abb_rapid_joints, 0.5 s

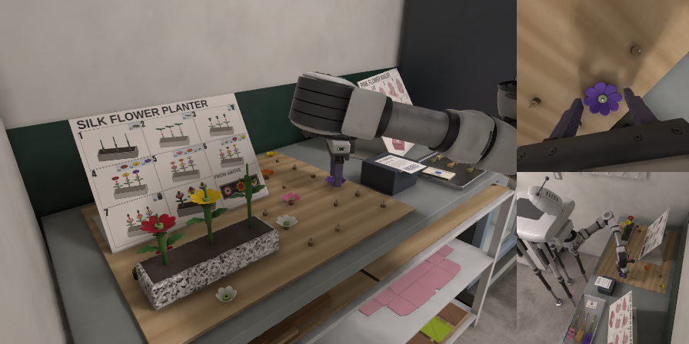R joints -58 105 95 119 79 78 70, 663 -9 37, 0 0 -100, 77 -64 0, 66. Torso joints 616. Base. Camera 73 671 443, 75 -52 -40, -58 -81 -4
MoveAbsJ [-58.4,104.8,95.0,119.4,79.2,78.4,70.1], vmax, fine, tool0;
g_MoveTo 65.9;
Set_torso [616.1];
Set_base [0.0,0.0,0.0];

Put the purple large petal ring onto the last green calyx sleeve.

g_MoveTo 58.9;
Set_base [0.0,0.1,0.0];
